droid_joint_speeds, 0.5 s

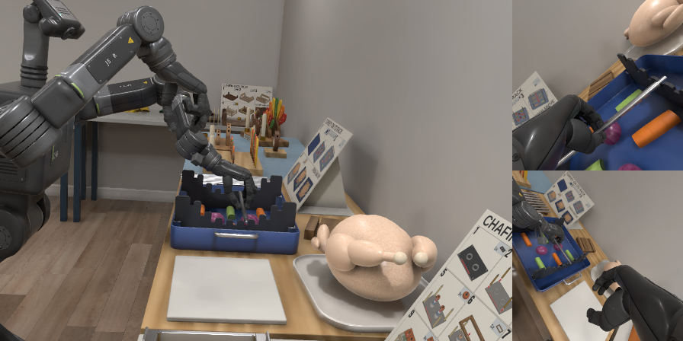R joints 112 67 -63 107 98 -93 19, 422 -294 1182, 0 0 -100, 90 43 0, 32, tips 15 23 124, 23 71 125, 7 70 126, -10 40 66, -21 39 60. L joints 111 20 -120 102 41 -61 100, 581 39 924, 28 1 -96, -96 6 -28, 7, tips 15 -35 124, 20 -57 126, 4 -57 126, -12 -55 121, -27 -52 109. Torso joints 255. Base. Camera 488 -1456 1349, 8 97 -21, 99 -6 8

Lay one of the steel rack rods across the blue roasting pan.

[0.00, 0.00, 0.00, 0.00, 0.00, 0.00, 0.00, 0.66, 0.000, 0.000, 0.000, 0.000, 0.000, 0.000, 0.000, 0.000, 0.000, 0.000, 0.000, 0.000, 0.000, 0.000, 0.000, -0.01, -0.02, -0.01, -0.01, -0.02, -0.02, 0.00, 0.90, 0.003, 0.034, 0.011, 0.000, -0.020, 0.007, -0.001, -0.007, 0.003, -0.001, -0.009, 0.002, 0.000, -0.005, 0.000, 0.000, 0.000, 0.000, 0.000]
